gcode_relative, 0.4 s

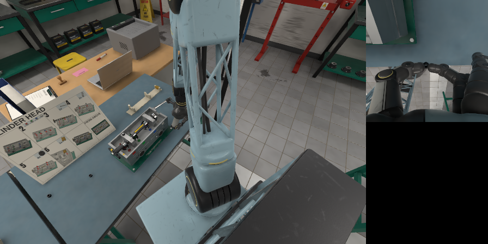R 431 -168 54, 1 0 -100, 23 -97 0, 6, tips 0 -17 158, 30 111 168, 0 12 160, -30 112 167. Base. Camera -1 158 779, 48 -37 -79, -61 -79 0

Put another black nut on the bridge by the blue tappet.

G91 G1 X16.5 Y33.9 Z57.7 A-0.2 B-0.4 C16.4 S0.0
M100 (index) 0.0 -4.7 3.1
M100 (ring) 0.0 -6.7 3.6
